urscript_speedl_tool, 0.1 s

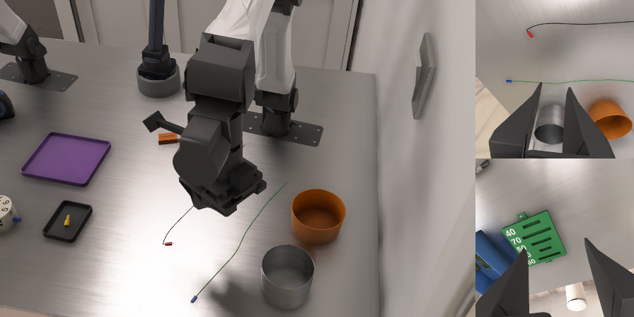R -587 574 691, -1 100 -4, 93 0 -36, 75. L -49 593 529, 1 100 -5, 71 2 71, 33. Camera 701, 0 69 72, 100 0 0

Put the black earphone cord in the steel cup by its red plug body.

speedl(in_tool([0.000, 0.000, 0.000, 0.00, 0.00, 0.00]), a=5) # right
rq_move(0) # right
speedl(in_tool([0.102, -0.109, 0.110, 0.02, 0.01, -1.09]), a=5) # left
rq_move(143) # left
